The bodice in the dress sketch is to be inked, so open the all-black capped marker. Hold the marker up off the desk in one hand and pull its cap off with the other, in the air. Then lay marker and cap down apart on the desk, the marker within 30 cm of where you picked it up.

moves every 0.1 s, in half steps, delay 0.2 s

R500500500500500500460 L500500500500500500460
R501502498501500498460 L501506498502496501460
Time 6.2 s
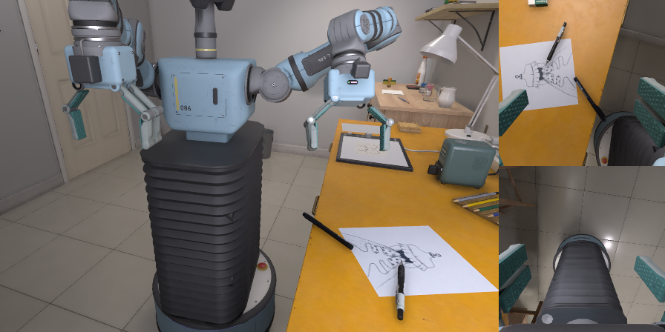C523 R446540366500600500402500520120e433501421 L548547379500589455400502504120e582493454

R504508495499498496460e497504497 L501518496506492502460
R506516487499498491460 L500532494511486504460
R508520482498496487460e489528490 L501544490517478506460
R507522479496496486460e487542481 L502552488520474504463
R507524479497496484479e486542485 L502554488520474504500
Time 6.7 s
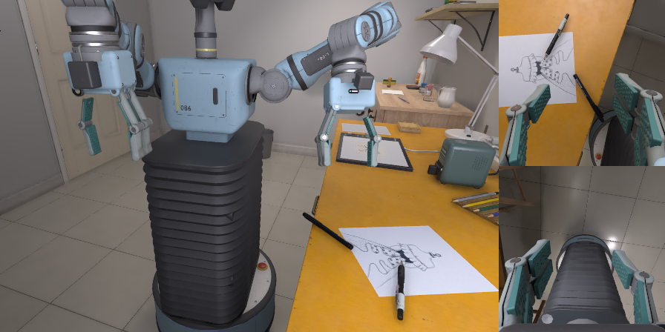C523 R447543364505600500402505519064e432503420 L548552378501592461400500497066e580490451

R508526482497498484500e487538487 L501552490519474506500
R508526484496498486500 L501552490518474508500
R508526484496496486500 L503554492519474506500
R508524484497498484500 L503554492519474506500
R505526485495498484500 L500554494519474506500
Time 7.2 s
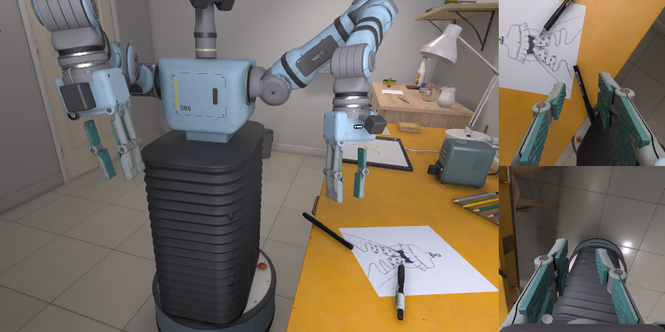C523 R449549359518598497403518515034e429513416 L549567374503598479404497472040e570485437

R505526485494498485500 L499554496519474506500
R504524487496498486500 L499548497515478505500
R503520491497498489500 L500540500513480504500
R502514494498500493500 L500530500508488503500
R501508496497500495500 L500526500
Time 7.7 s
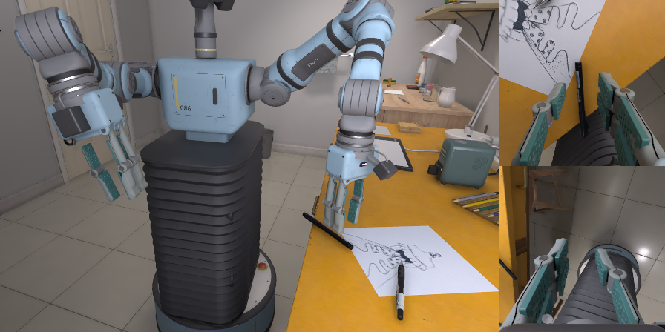C523 R451556355531595494406532512034e426523414 L549581373501600497413500451040e562488423

R501504498 L499518502
L499508502500500500500
hold
hold
L500498500500500500488
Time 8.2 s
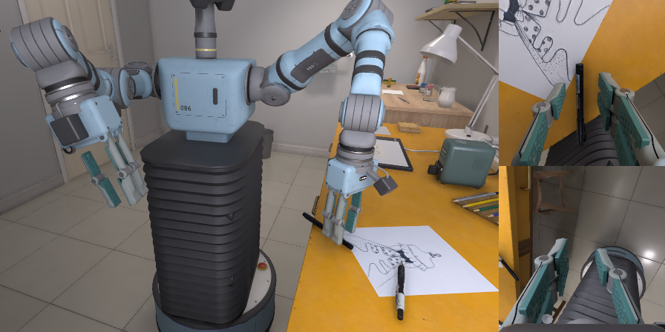C523 R451558354534594493407535512034e425526414 L549586373500600500415500448040e560491418

L502500501
L501506503
L501510503
L501510503
L501510503
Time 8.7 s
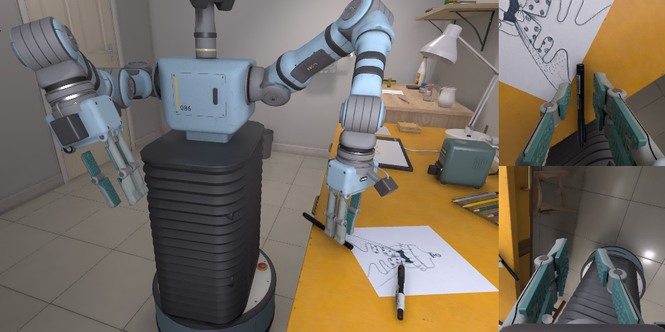C523 R451558354534594493407535512034e425526414 L549587373500600500415500448028e560491418

L499508502498498499500
L499508502
L500508500
L500508500
L500508500
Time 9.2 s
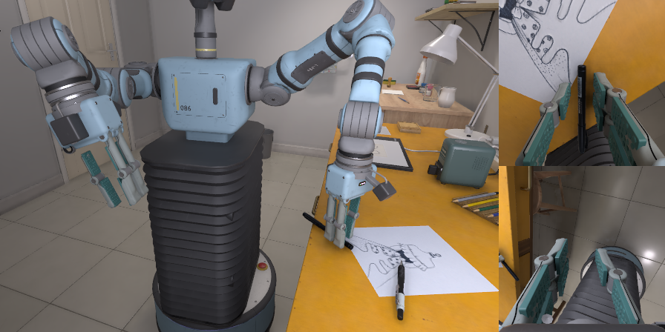C523 R451558354534594493407535512034e425526414 L549590374500600500415500447028e561492418

L500508500
L500506500
L500500500
hold
hold
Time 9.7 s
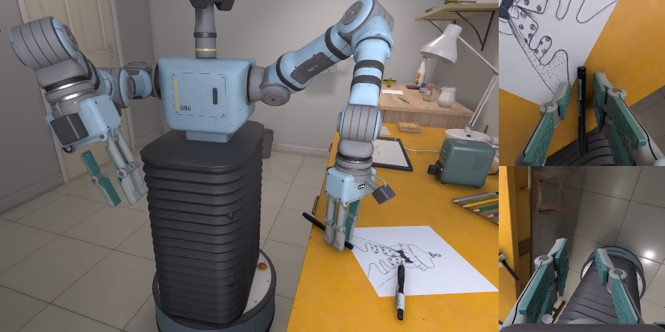C523 R451558354534594492407535512034e425526414 L549591374501600500415500447028e560493417

hold
hold
hold
L500500500499500502472
hold
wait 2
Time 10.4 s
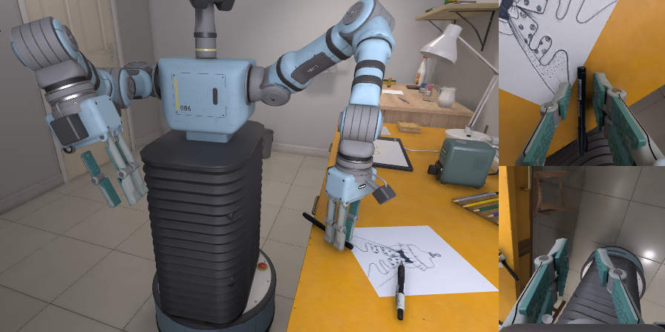C523 R451558354534594493407535512034e425526414 L549591374500600499415499447023e561493417

hold
hold
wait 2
R500498500 L499498502
R500492500e500492500 L499490502e498492499
R500480500e500482500 L500480500e499480497
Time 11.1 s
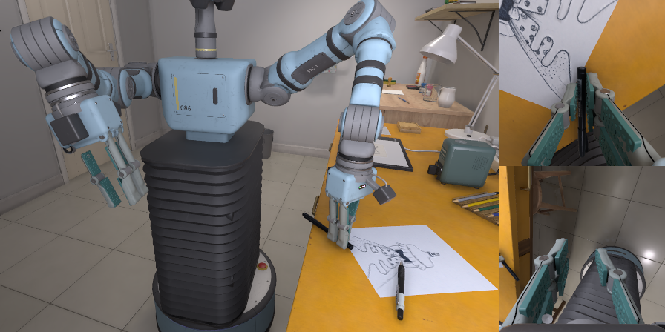C523 R451558354534594493407535512034e425526414 L549591374500600499415499447010e561493417

R499468502e500470500 L500468500e497468497
R499460502e500460500 L500460500e499460497
R500450500e500450500 L499450502e499452502
R500442500e499438502 L499442502e501448504
R500446500e499444502 L500446500e499452502
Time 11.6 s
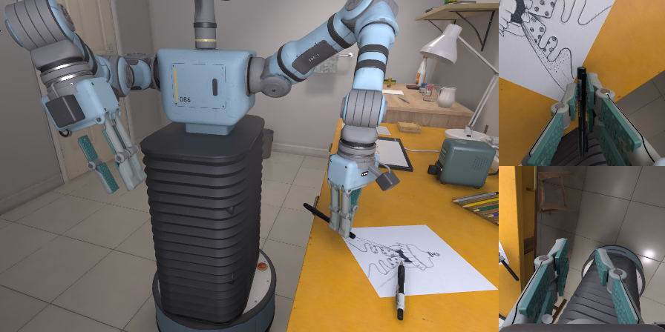C523 R451551354534594493407535512034e425520414 L549584374500600499415499447010e561487417

R500454500e500454500 L500454500e498456499
R498456499e500456500 L500456500e498456499
R498456499e500456500 L500456500e498456499
R500454500e500456500 L500454500e498454499
R499454502e500456500 L499454502e498456499
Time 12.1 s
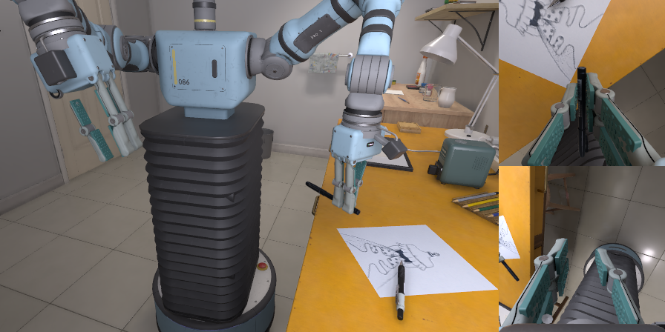C523 R451536354534594493407535512034e425506414 L549569374500600499415499447010e561474418

R500456500e500456500 L499454502e500456500
R500458500e500456500 L500458500e498458499
R500460500e500460500 L500462500e499460497
R500458500e500460500 L500458500e499458497
R500456500e500458500 L500456500e498456499
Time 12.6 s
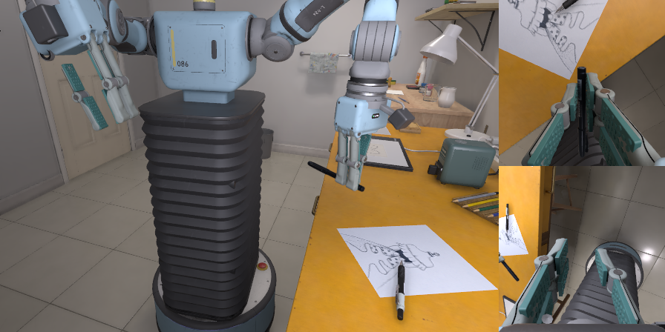C523 R451524354534594493407535512034e425493414 L549557374500600499415499447010e561461418

R499454502e500454500 L499454502e498456499
R499456502e500456500 L499456502e498456499
R500462500e500462500 L500460500e499458497
R500470500e501472498 L500470500e496464492
R500482500 L500482500e497478495
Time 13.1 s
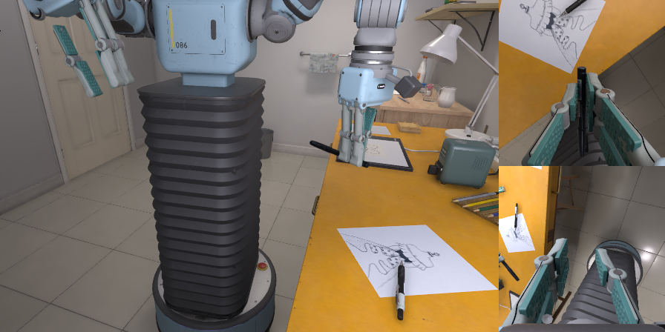C523 R451512354534594493407535512034e425482414 L549545374500600499415499447010e561450418

hold
hold
hold
hold
hold
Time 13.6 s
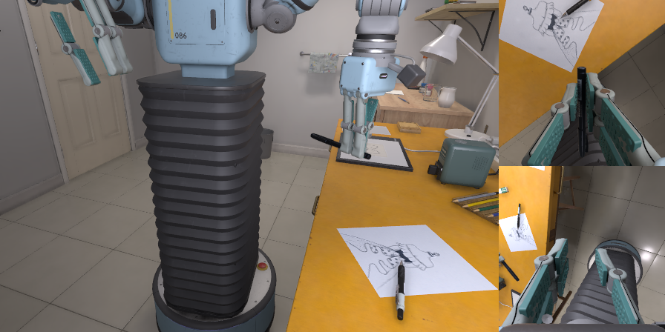C523 R451510354534594493407535512034e425478414 L549543374500600499415499447010e561445417

R497500501501500498500 L496500499497498503500
R497504501 L492502497492496510500
R496508501501498496500 L488504498488496517500
R496510501500498494500 L484504497485494520500
R495512503501498492500 L478502495481490525500
R493516502501498490500 L474500496480490529500
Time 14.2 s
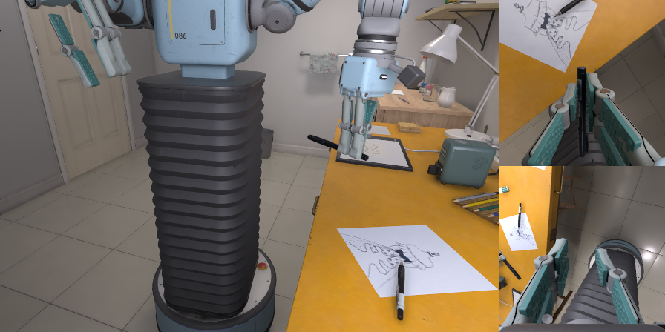C523 R450511354536593493408536512034e424479414 L548543373493600494417491445010e565446420

R493516502501498490500 L472498497482490530500
R494514500499498491500 L472496497483490532500
R494516500499498491500 L473494499483490532500
R494516500499500491500 L474494502485490531500
R494516500499500491500 L471498499487490532500
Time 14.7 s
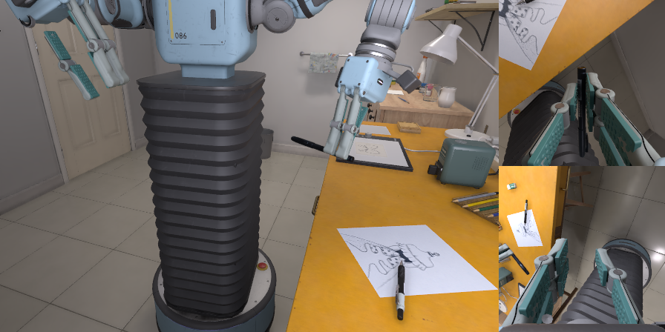C523 R449515354544590494411544510034e421485414 L541543372469592476428461442010e580457431

R496516501497500491500 L472504497489490532500e535626552
R496516501496500492500 L466510493492490529500e517682550
R496516501496500492500 L461516485496492524500
R496518501496500492500 L453522476502492520500
R495520503496500492500 L446526472507490517500
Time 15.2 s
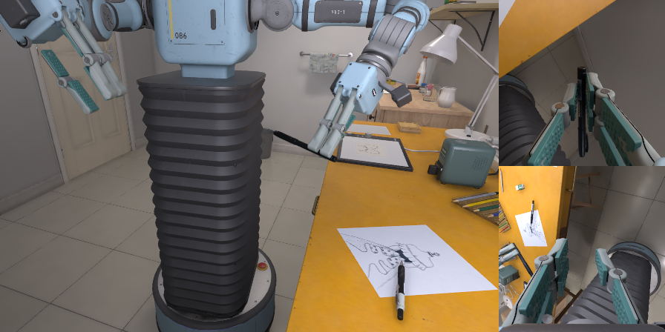C523 R448519354551586492415551509034e418493414 L534543372448577463449437442010e591489446

R495518503497500491500 L432524465513490517500
R495518503496500492500 L423522460518492516500
R496518505494500492500 L418516456524494516500
R500518506494500492500 L418514456530494516500
R503518505494502494500 L420514461534494513500
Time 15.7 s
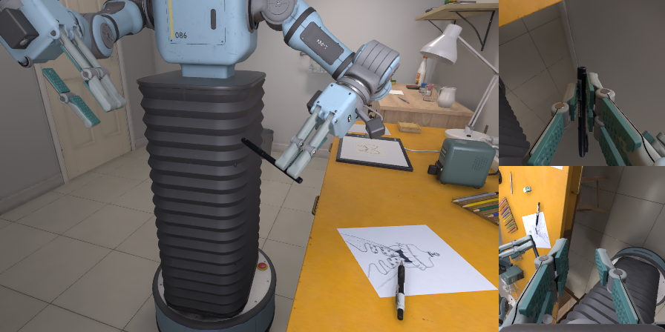C523 R447524355557581489419558506034e416502416 L518550363437570465465435433010e571527438

R503518503494502494500 L427514467532492511500
R504516501494502494500 L431516473534492507500
R504514501494502494500 L430516477535494508500
R506514500494502494500 L427516478536494506500
R507514498494502494500 L428516476534492505500
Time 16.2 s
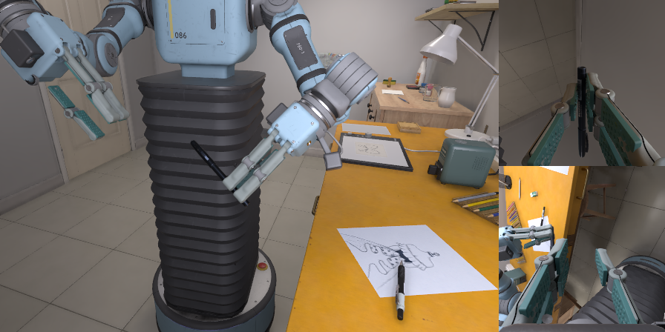C523 R447529356562577483423563504034e416511419 L496554353430569483475455414010e542534419

R505512497496502494500 L440514478528492503500
R504508499497502497500 L459512484521494501500
R504506501497500497500 L474508489513494500500
R504504501 L484506492508494501500
R502502501498500499500
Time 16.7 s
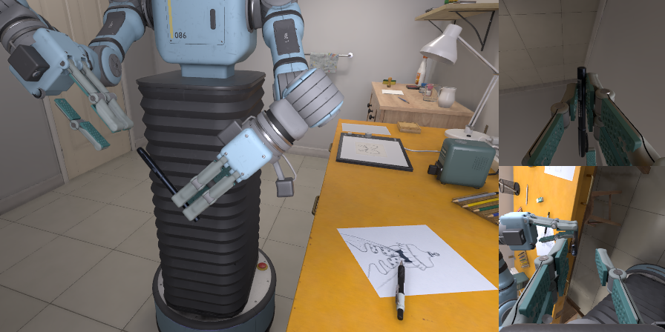C523 R448532355565573478426567502034e417516422 L479558347427568501480480404010e524525406

R500500500 L500502500
L502502501500500500500
hold
L500500500
R502500501
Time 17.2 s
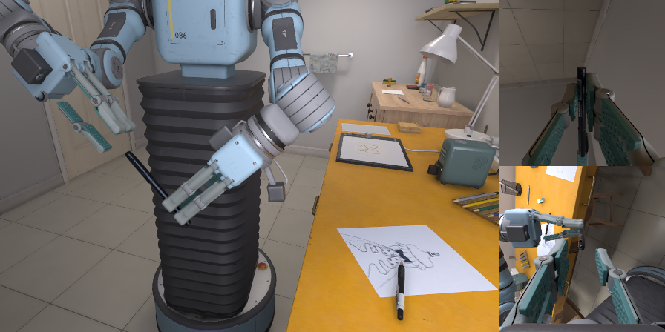C523 R449533355565572477426568501034e417517423 L477559346427568502483484403010e522523405

R509508497
R518518496
R525526494
R528532490
R523526493
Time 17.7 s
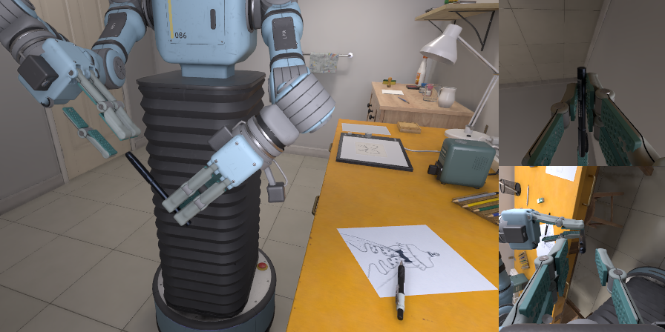C523 R451536354566572477426568501034e418518423 L476559346427568502483484403010e522523405

R516518495500502500500
R507508498
R502502501
hold
R500500500500500500466
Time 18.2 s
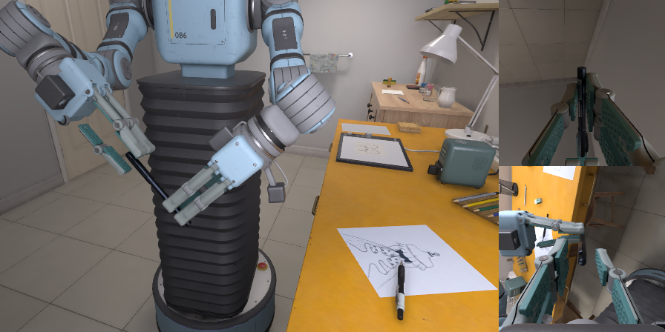C523 R456541353565572477426568502034e421518423 L477559346427568502483484403010e522523405

hold
hold
hold
hold
hold
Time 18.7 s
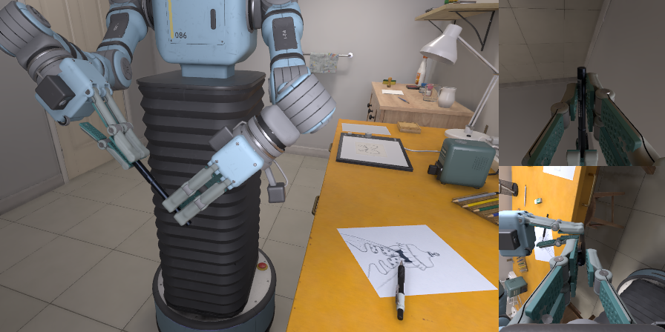C523 R456541353565572477426568502010e421518423 L477559346426568502483484403010e522523405

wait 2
R497496501 L503502499
R496494501 L505504497
R493492502 L508508496
R488486504 L512512496
R484482505 L518518496
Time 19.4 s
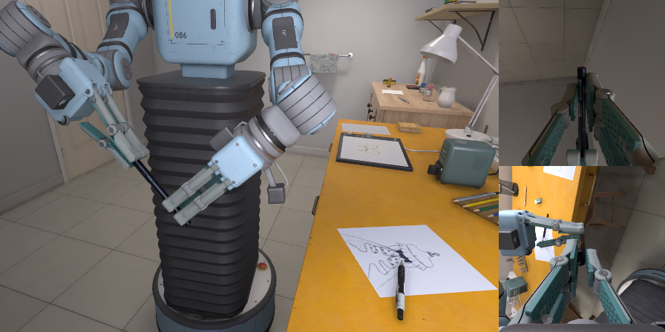C523 R456541353565572477426568502009e421518423 L476559346426567503482484403010e522523405

R485482506 L515514494
R487484506 L512512496
R487484506 L512512496
R490490505 L509512497
R493492502 L508508496
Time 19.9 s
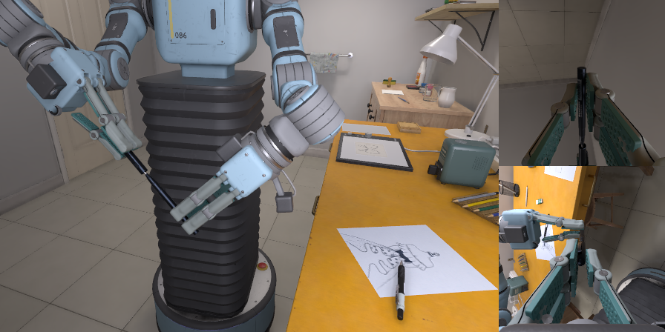C523 R453537354565572476426568502009e420518423 L479562345426568502482484403010e524521404

L505504497
R497498501
R499500502
hold
L503500503
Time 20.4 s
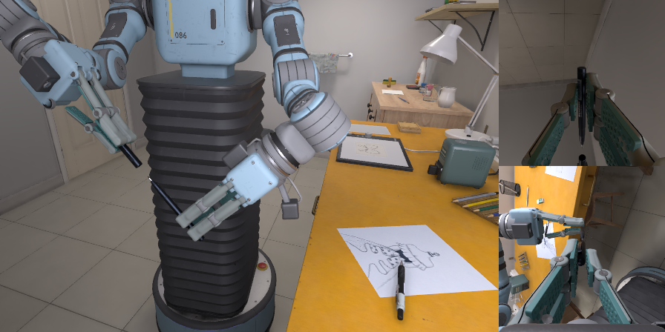C523 R451535354565572477426568502009e418518423 L482564344427568502483484403010e524520403

L517502512
L539504523
L563508538
R500502500 L581510548
R499514502500498500500 L590512553
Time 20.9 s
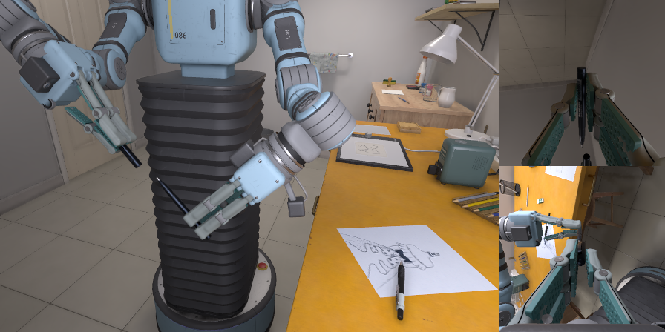C523 R451535355565572477426568502009e418518423 L485564346427568501483484403009e527524406

R497530503500496500500 L591512556
R492548504500494500500 L589512555502502501500
R491562503502492501500 L589512555501504496500
R491570503502492501500 L592512554499508485500
R491568503502492501500 L592514554496512475500
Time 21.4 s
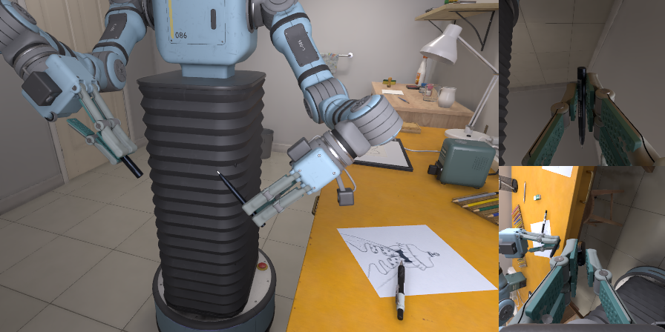C523 R451541355566572479427568500009e417519424 L508567360427568501483483403009e547532419

R491558503502492501500 L592514554495516471500
R492544504499494502500 L592512554496516469500
R493530502 L590512551494514466500
R496520501499498502500 L592514554494516466500
R497510501 L594512554496516467500
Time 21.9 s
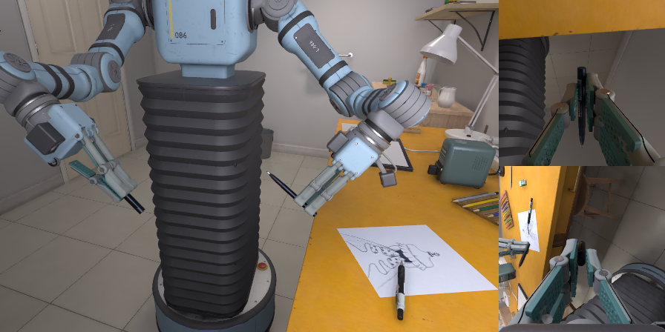C523 R449558356568572486427568496009e414520424 L533571374444582504470484406010e564529432

L594512552494514466500
R500500500 L594516552494514466500
L592520552494516466500
L587532550494516466500
L578544545494514468500
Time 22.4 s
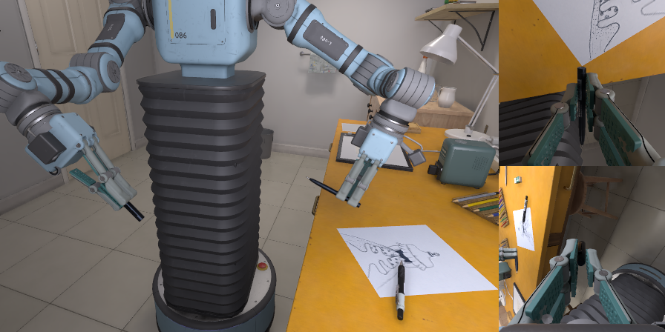C523 R448561356568572486427568495009e414519424 L557575388472596504454490412010e581518445

L562548535494512473500
L546546526497508478500
L530540516498504487500
L518530510498502493500
L509520505
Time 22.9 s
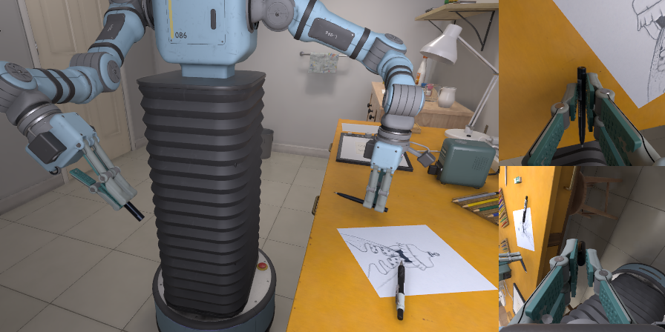C523 R448561356568572486427568495009e414519424 L576586398497600501443499418010e588508454

L505510504
L501504503
hold
hold
L500500500500500500520
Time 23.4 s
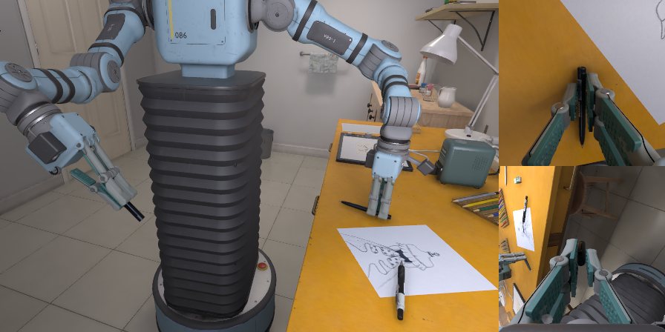C523 R448561356568572486427568495009e414519424 L579591400500600500442500419010e586511456

hold
hold
hold
hold
hold
